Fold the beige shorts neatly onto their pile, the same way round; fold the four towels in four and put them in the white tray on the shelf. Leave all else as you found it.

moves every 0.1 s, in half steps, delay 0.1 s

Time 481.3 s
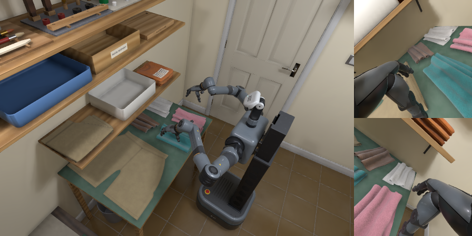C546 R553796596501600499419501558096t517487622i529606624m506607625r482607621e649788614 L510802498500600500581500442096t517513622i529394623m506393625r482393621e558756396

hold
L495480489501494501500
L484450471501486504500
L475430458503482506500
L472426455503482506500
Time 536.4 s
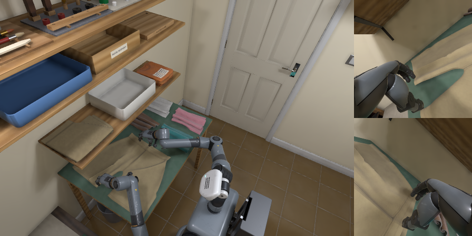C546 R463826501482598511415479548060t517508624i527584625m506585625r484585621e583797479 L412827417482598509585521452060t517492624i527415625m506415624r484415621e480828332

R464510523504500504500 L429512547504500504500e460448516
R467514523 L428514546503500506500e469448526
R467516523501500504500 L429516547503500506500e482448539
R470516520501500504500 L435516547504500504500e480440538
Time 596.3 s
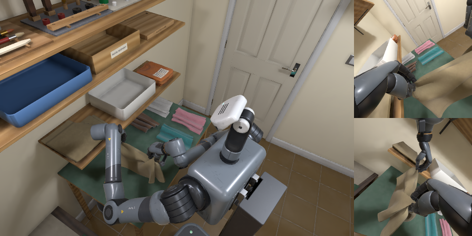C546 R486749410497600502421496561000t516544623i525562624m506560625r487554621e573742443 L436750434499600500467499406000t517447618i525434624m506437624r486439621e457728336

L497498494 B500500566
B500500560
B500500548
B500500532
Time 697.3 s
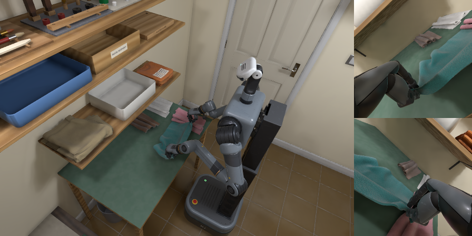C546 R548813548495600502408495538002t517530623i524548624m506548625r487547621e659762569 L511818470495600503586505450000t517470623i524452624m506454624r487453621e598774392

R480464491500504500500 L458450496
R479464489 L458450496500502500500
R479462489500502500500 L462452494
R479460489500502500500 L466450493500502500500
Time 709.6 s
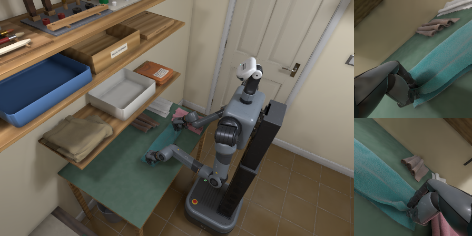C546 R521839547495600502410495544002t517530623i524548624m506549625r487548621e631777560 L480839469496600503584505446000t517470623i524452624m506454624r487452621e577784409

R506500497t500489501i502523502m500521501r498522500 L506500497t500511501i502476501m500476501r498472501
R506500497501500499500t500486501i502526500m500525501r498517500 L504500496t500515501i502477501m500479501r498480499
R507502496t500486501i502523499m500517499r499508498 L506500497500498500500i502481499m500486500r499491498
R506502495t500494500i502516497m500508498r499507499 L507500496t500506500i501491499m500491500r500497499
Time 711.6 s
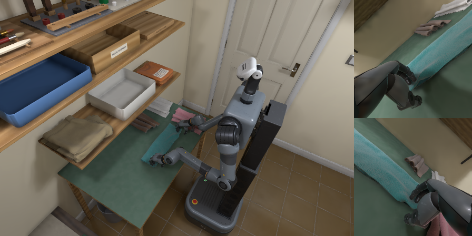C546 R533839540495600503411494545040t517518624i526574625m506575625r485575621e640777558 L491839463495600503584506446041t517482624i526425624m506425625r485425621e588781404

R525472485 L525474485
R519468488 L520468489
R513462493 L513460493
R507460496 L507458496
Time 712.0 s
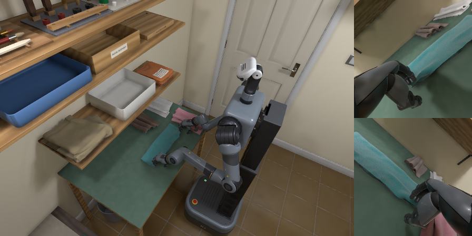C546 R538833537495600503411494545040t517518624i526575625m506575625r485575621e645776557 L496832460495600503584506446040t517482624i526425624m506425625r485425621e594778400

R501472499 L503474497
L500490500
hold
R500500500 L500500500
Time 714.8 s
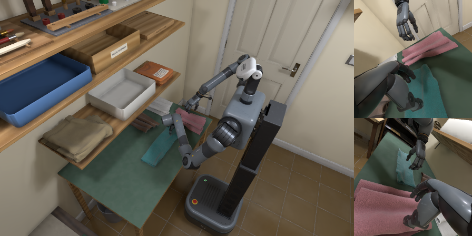C546 R553820584496600498415495448050t517513624i527580625m506580625r484580621e636709598 L511826533500600494478494403055t517489624i527418624m506418625r484417621e540778431

R497500520500472500500 L526528572499528501500e462466565
R494500517500472500500 L526534569500526500500e460458568
R493498512499476499500 L521532560500522500500e475462567
R497500506499486499500 L513520534501512501500e493480542
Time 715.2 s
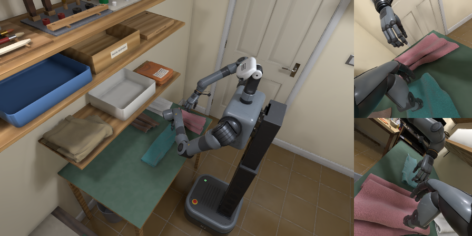C546 R552820588496600497428495431050t517513624i527580625m506580625r484580621e635714598 L517833549498600493459493409055t517489624i527418624m506418625r484417621e532770446

hold
R501498499
hold
hold
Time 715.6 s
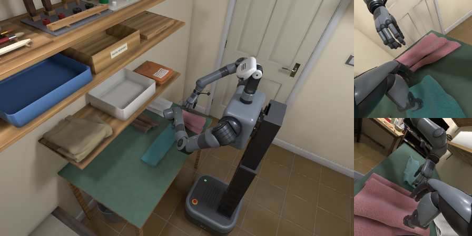C546 R552820588497600496430495428050t517513624i527580625m506580625r484580621e633715598 L518834552497600494456493411055t517489624i527418624m506418625r484417621e531768451

L499500501
R500502503 L497500503
L499500501
L500500500
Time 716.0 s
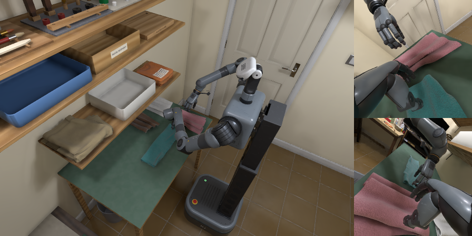C546 R551820589497600496430495429050t517513624i527580625m506580625r484580621e633715598 L517834552497600494456493411055t517489624i527418624m506418625r484417621e531768451

R499500499
hold
hold
L500508500500502500500
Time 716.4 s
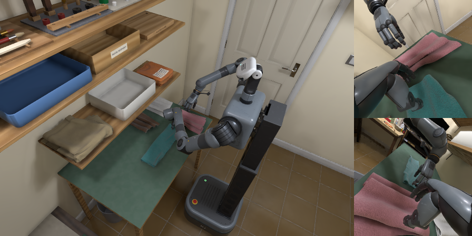C546 R551820589497600496430495429050t517513624i527580625m506580625r484580621e633715598 L517834552497600494456493411055t517489624i527418624m506418625r484417621e531768452

L499520501
L500528503
L500530503
L500522500
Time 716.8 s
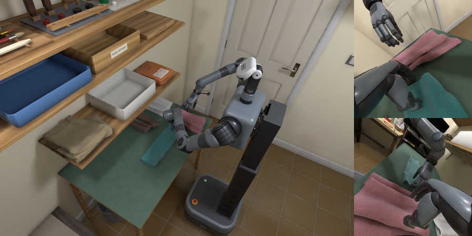C546 R551820589497600496430495429050t517513624i527580625m506580625r484580621e633715598 L517839552497600494455493411055t517489624i527418624m506418625r484417621e532768453

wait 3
L500500500
hold
L500502500
L500504500
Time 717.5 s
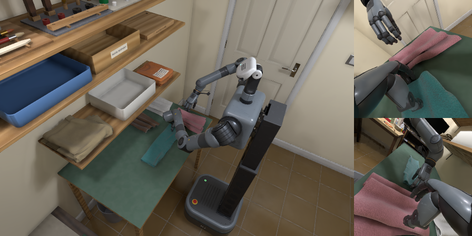C546 R551820589497600496430495429050t517513624i527580625m506580625r484580621e633715598 L517841552497600494455493411055t517489624i527418624m506418625r484417621e533768454

L500506500
L500506500
L500506500
L499506499
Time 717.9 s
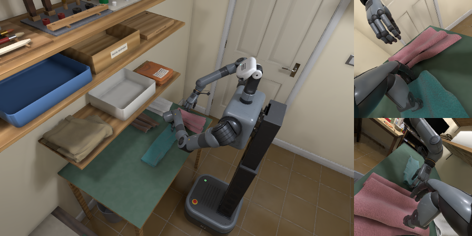C546 R551820589497600496430495429050t517513624i527580625m506580625r484580621e633715598 L517842552497600494455493411055t517489624i527418624m506418625r484417621e533768455

L499508499
hold
Lm500499500
Lt499499500
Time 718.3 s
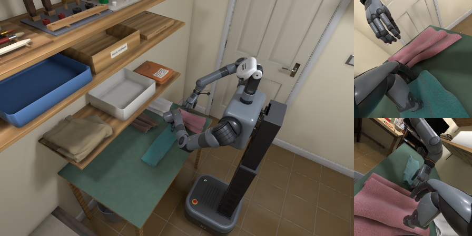C546 R551820589497600496430495429050t517513624i527580625m506580625r484580621e633715598 L517842552497600494455493411055t517490624i527418624m506418624r484417621e533767455

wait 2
Lt500496500i500503500m500503500r500503500
Lt500495500i500505500m500505500r500505500
hold
Lt500495500m500505500r500505500
Li500505500m500505500r500505500
Lr500505500
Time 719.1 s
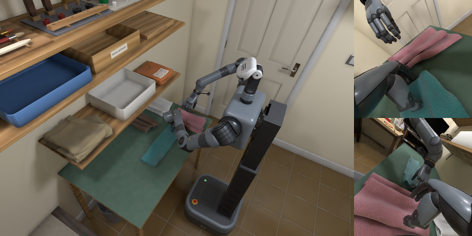C546 R551820589497600496430495429050t517513624i527580625m506580625r484580621e633715598 L517842552497600494455493411052t517489624i527419625m506423624r485422621e533767455

Lt500499500i500505500m500504500r500505500
Li500505500m500504500r500506500
Lm500504500r501506500
Lt500499500i500505500m500504500r501506500
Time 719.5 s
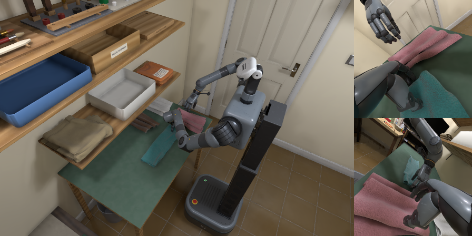C546 R551820589497600496430495429050t517513624i527580625m506580625r484580621e633715598 L517842552497600494455493411048t517489624i526422625m506428624r485428621e533767455

Lm500505500r501506500
Li500505500r501506500
Li500505500m500505500r501506500
Li500505500m500505500r501506500
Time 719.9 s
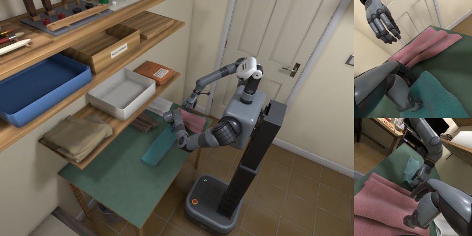C546 R551820589497600496430495429050t517513624i527580625m506580625r484580621e633715598 L517842553497600494455493411045t517490624i526424625m506433624r486436621e533767455

Li499506500r501506500
Li499506500m500505500r501506499
Li499507500m500505500r501506499
Li499508499m500505500r501506500
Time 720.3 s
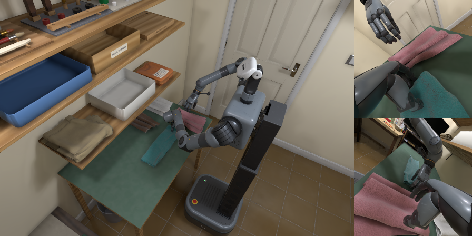C546 R551820589497600496430495429050t517513624i527580625m506580625r484580621e633715598 L517842553497600494455494411041t517490624i526427625m506438624r487443621e533767455

Li499508499m500505500
Li499508499m500505500r500505500
Lm500505500r500505500
R500500500 L499506496i500505500m500505500
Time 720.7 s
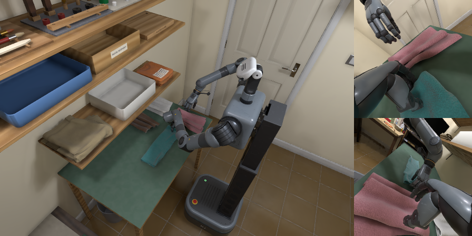C546 R551820589497600496430495429050t517513624i527580625m506580625r484580621e633715598 L517842552497600494455493411033t517489624i525435625m506444625r487449621e533767455

Li500505500m500505500
Lm500505500
L497508497i500505500m500505500
Li500505500
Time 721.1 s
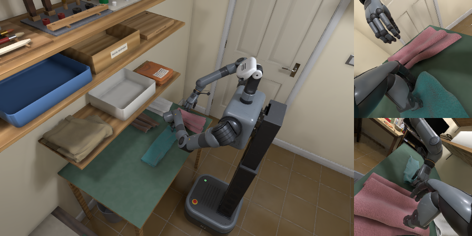C546 R551820589497600496430495429050t517513624i527580625m506580625r484580621e633715598 L517842552497600494455493411027t517489624i525440625m506450625r487452621e533768455

L497506497i500505500
Li499506500
Li499506500
Li499507499
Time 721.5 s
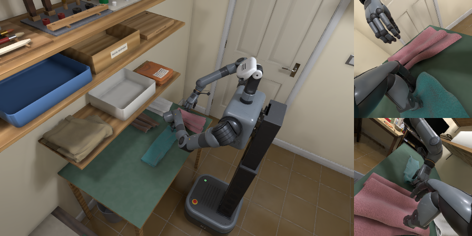C546 R551820589497600496430495429050t517513624i527580625m506580625r484580621e633715598 L517842552497600494455493411024t517489624i524445625m506453625r487453621e533767456

Lt501483499i500506498m500502499
Lt502470495i499512494m500506496
Lt503459490i499516492m500509495
Lt503458487i499516492m500509494
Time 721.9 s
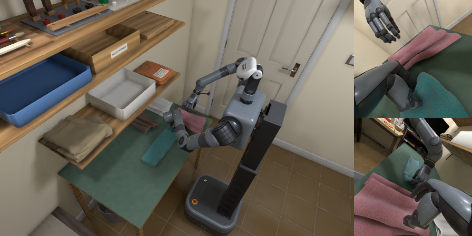C546 R551820589497600496430495429050t517513624i527580625m506580625r484580621e633715598 L517843552497600493455492411014t517484624i523453623m506454624r487453621e533767455

hold
Li499515493
Lt504464487i499516492
L503506503t504463487m500507496
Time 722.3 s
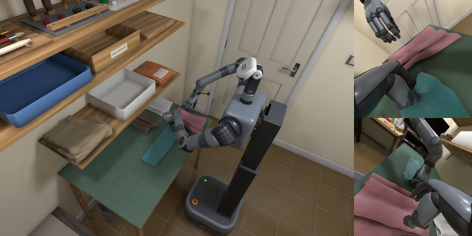C546 R551820588497600496430495428050t517513624i527580625m506580625r484580621e633715598 L517842552497600493455492411005t517477623i523455623m506455623r487453621e533767455

Lt504462487
L501504501
Lt504462486
hold
hold
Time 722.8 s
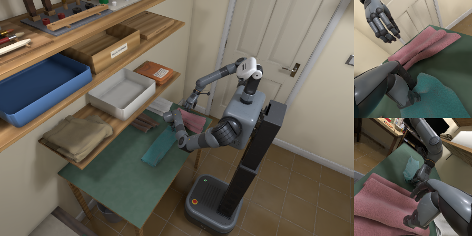C546 R551820588497600496430495429050t517513624i527580625m506580625r484580621e633715598 L517842552497600493455492411005t516476624i523456623m506455624r487453621e533768455

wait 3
L499480496503502497500
L496462490507502496500
L491454484509502495500
L487452477509502495500
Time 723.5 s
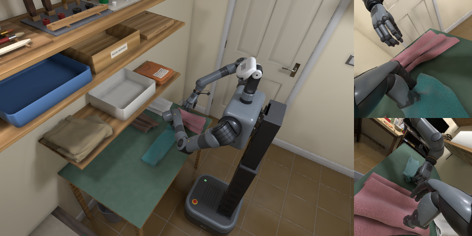C546 R551820589497600496430495429050t517513624i527580625m506580625r484580621e633715598 L516837551498600496454496411004t516475624i523455623m506454624r487453621e532768452

L484454471509504495500
L483458470509502495500
L481460468509502495500
L480462467507502496500
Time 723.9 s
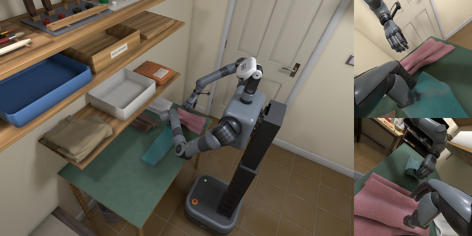C546 R551820589497600496430495429050t517513624i527580625m506580625r484580621e633715598 L513827545502600503453504412004t516475623i523455623m506454624r487453621e529769443

L480462464506502495500
L480464464507502493500t504464486
L479466462509504495500
L480470464509502495500
